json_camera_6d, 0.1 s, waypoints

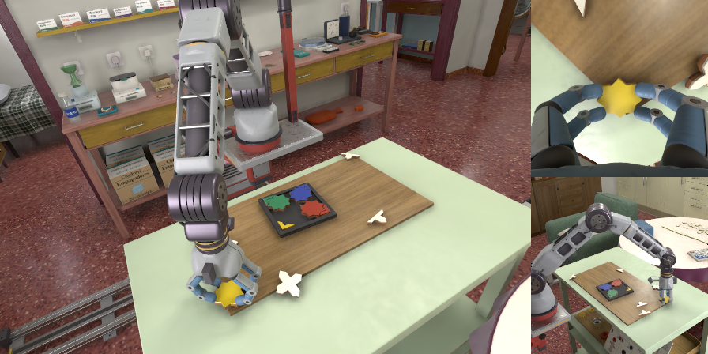R -74 237 627, 12 82 56, 98 0 -22, 39, tips 18 -28 131, 18 27 131, -18 27 131, -18 -27 131. Base. Camera 557, -12 -81 -57
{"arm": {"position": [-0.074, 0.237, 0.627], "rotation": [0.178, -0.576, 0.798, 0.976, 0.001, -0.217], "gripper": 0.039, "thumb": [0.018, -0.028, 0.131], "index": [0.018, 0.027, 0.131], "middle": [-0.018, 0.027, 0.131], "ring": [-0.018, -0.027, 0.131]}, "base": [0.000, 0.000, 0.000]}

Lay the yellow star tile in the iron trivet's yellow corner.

{"arm": {"position": [-0.074, 0.232, 0.623], "rotation": [0.176, -0.573, 0.800, 0.977, 0.001, -0.215], "gripper": 0.025, "thumb": [0.018, -0.024, 0.129], "index": [0.018, 0.020, 0.128], "middle": [-0.018, 0.020, 0.128], "ring": [-0.018, -0.019, 0.128]}, "base": [0.000, 0.000, 0.000]}
